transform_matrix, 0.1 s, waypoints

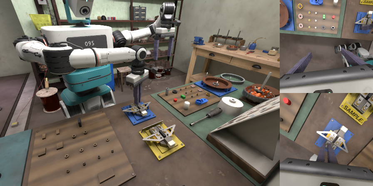R 401 109 40, 0 0 -100, 22 -97 0, 10. L 315 401 219, 0 0 -100, 0 -100 0, 128. Base. Camera 832 -282 444, -62 59 -52, 68 74 2
right matrix: 0.975 0.224 0.003 0.401 0.224 -0.975 0.003 0.109 0.004 -0.002 -1.000 0.040; gripper: 0.010
left matrix: 1.000 0.000 0.000 0.315 0.000 -1.000 0.000 0.401 0.000 0.000 -1.000 0.219; gripper: 0.128
base: 0.000 0.000 0.000

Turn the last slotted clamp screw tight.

right matrix: 0.894 -0.447 0.004 0.401 -0.447 -0.894 0.000 0.109 0.004 -0.002 -1.000 0.040; gripper: 0.007
left matrix: 1.000 0.000 0.000 0.316 0.000 -1.000 0.000 0.401 0.000 0.000 -1.000 0.218
base: -0.001 0.000 0.000
